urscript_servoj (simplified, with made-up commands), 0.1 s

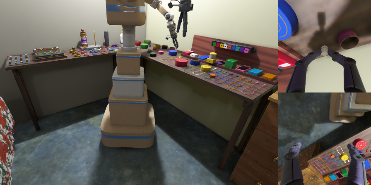R joints 130 54 -123 129 -76 17 71, 307 -338 1035, 0 0 -100, 0 100 0, 126, tips 0 -74 146, 0 74 147. L joints 75 50 -113 77 -35 -18 37, 481 440 792, 39 9 -92, -21 98 1, 17, tips 0 17 146, 0 -17 147. Torso joints 551. Base. Camera 82 -1216 1142, 1 87 -49, 100 1 3
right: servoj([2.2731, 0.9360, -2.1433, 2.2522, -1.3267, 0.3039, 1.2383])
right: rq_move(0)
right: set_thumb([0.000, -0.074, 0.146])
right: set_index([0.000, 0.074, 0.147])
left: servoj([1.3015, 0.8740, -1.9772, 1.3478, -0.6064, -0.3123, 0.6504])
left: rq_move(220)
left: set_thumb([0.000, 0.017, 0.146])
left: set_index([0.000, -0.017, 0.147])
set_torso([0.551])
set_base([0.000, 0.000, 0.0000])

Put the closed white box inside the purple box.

right: servoj([2.2720, 0.9347, -2.1437, 2.2501, -1.3262, 0.3031, 1.2375])
left: servoj([1.2974, 1.0156, -1.9806, 1.5767, -0.6265, -0.4423, 0.7464])
left: rq_move(250)
left: set_thumb([0.000, 0.015, 0.145])
left: set_index([0.000, -0.014, 0.146])
set_base([0.000, 0.000, -0.0005])
